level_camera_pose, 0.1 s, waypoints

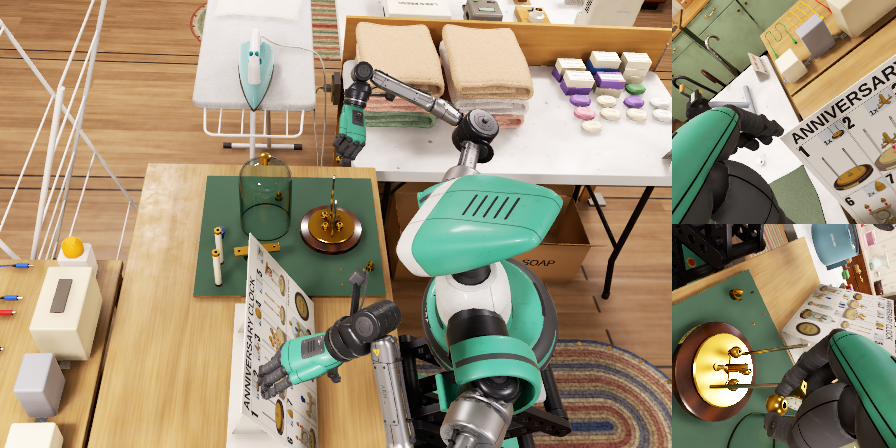R 97 1135 1285, -41 91 -11, 27 1 -96, 6, tips 15 32 124, 15 62 125, 7 44 65, -10 41 58, -22 41 52. L 14 997 562, 0 100 0, 100 0 4, 96, tips 15 12 123, 21 -106 124, 4 -106 125, -13 -107 122, -28 -104 102. Base. Camera 1336, 5 73 68, 100 -7 0
R524784571459591489527501404006t500500500i500500500m500500500r500500500l500500500 L503749391500600500600500504096t500500500i500500500m500500500r500500500l500500500 B500500500

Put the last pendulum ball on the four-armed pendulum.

R527790567460591489526500403000t500508498i501492498m500500501r500499501l501500501
